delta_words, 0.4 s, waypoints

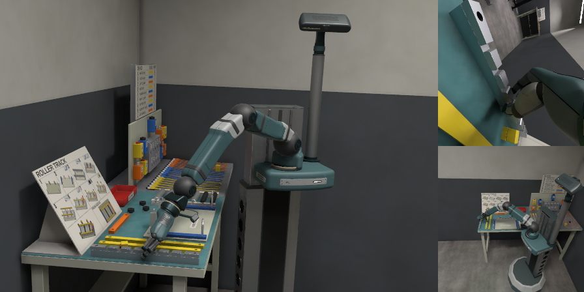R -203 602 1320, -54 84 5, -10 0 -100, 11, tips 15 28 125, 15 65 126, 6 44 74. Base. Camera 628, 1 19 98, 100 -4 0

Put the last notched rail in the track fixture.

R right 0 tipaway 0 close 11t501511498i502487497m500500499 B500500500
